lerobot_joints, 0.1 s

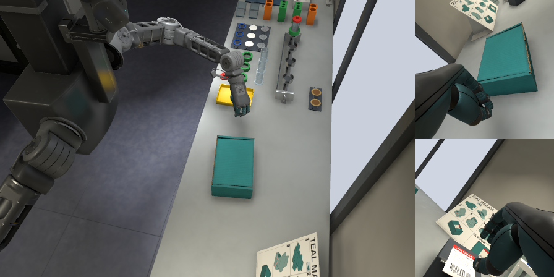R joints 121 120 -135 85 -18 54 76, 380 -602 162, 56 31 -77, 67 38 64, 36, tips 15 21 124, 21 73 125, 4 73 125, -12 73 122. L joints 30 60 -37 107 81 -62 -28, 502 253 133, 0 0 -100, -53 85 0, 0, tips 15 -42 123, 22 -51 125, 4 -50 125, -13 -51 122. Torso joints 363. Base. Camera 556 -632 1178, -12 57 -81, 98 17 -2
{"right_j1.pos": 120.7, "right_j2.pos": 120.2, "right_j3.pos": -134.9, "right_j4.pos": 85.3, "right_j5.pos": -17.7, "right_j6.pos": 53.9, "right_j7.pos": 76.4, "right_grip.pos": 38, "right_thumb_x.pos": 14.9, "right_thumb_y.pos": 21.2, "right_thumb_z.pos": 124.0, "right_index_x.pos": 21.0, "right_index_y.pos": 72.7, "right_index_z.pos": 125.3, "right_middle_x.pos": 3.9, "right_middle_y.pos": 72.6, "right_middle_z.pos": 125.3, "right_ring_x.pos": -12.3, "right_ring_y.pos": 73.2, "right_ring_z.pos": 121.6, "left_j1.pos": 29.6, "left_j2.pos": 59.5, "left_j3.pos": -36.6, "left_j4.pos": 107.3, "left_j5.pos": 80.8, "left_j6.pos": -61.5, "left_j7.pos": -28.2, "left_grip.pos": 0, "left_thumb_x.pos": 14.6, "left_thumb_y.pos": -42.1, "left_thumb_z.pos": 123.4, "left_index_x.pos": 22.0, "left_index_y.pos": -51.5, "left_index_z.pos": 125.4, "left_middle_x.pos": 4.2, "left_middle_y.pos": -49.8, "left_middle_z.pos": 124.6, "left_ring_x.pos": -12.5, "left_ring_y.pos": -51.2, "left_ring_z.pos": 121.8, "t1.pos": 363.1, "forward.pos": 0.0, "left.pos": 0.0, "turn_left.pos": 0.0}

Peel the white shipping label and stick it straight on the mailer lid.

{"right_j1.pos": 129.3, "right_j2.pos": 122.7, "right_j3.pos": -142.8, "right_j4.pos": 79.6, "right_j5.pos": -13.9, "right_j6.pos": 59.0, "right_j7.pos": 69.9, "right_grip.pos": 38, "right_thumb_x.pos": 15.0, "right_thumb_y.pos": 21.2, "right_thumb_z.pos": 124.0, "right_index_x.pos": 21.0, "right_index_y.pos": 72.4, "right_index_z.pos": 124.9, "right_middle_x.pos": 3.9, "right_middle_y.pos": 72.5, "right_middle_z.pos": 126.0, "right_ring_x.pos": -12.3, "right_ring_y.pos": 74.0, "right_ring_z.pos": 121.6, "left_j1.pos": 29.6, "left_j2.pos": 59.7, "left_j3.pos": -36.5, "left_j4.pos": 107.4, "left_j5.pos": 80.9, "left_j6.pos": -61.6, "left_j7.pos": -28.2, "left_grip.pos": 0, "left_thumb_x.pos": 15.1, "left_thumb_y.pos": -44.0, "left_thumb_z.pos": 122.8, "left_index_x.pos": 21.2, "left_index_y.pos": -49.0, "left_index_z.pos": 124.4, "left_middle_x.pos": 4.4, "left_middle_y.pos": -48.6, "left_middle_z.pos": 124.0, "left_ring_x.pos": -12.5, "left_ring_y.pos": -51.2, "left_ring_z.pos": 121.8, "t1.pos": 362.5, "forward.pos": 0.0, "left.pos": -0.2, "turn_left.pos": 0.0}
